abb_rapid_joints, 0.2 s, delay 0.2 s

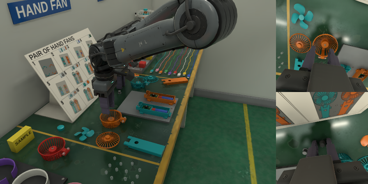R joints -2 3 -23 65 -5 -62 28, 337 -131 15, -1 0 -100, -1 -100 0, 26. L joints -20 9 -21 94 -2 -72 28, 259 158 83, 0 0 -100, 5 -100 0, 36. Torso joints 717. Base. Camera -68 736 524, 29 -81 -50, -94 -33 -2
T_ROB_R: MoveAbsJ [-1.7,3.0,-23.3,64.8,-4.8,-62.4,28.4], vmax, fine, tool0;
T_ROB_R: g_MoveTo 25.8;
T_ROB_L: MoveAbsJ [-20.0,8.9,-21.1,93.6,-1.8,-71.8,27.5], vmax, fine, tool0;
T_ROB_L: g_MoveTo 35.8;
Set_torso [717.5];
Set_base [0.0,0.0,0.0];

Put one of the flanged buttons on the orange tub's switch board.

T_ROB_R: MoveAbsJ [-2.0,3.1,-23.1,65.2,-5.0,-61.9,28.4], vmax, fine, tool0;
T_ROB_R: g_MoveTo 5.8;
Set_base [-0.1,0.1,0.0];
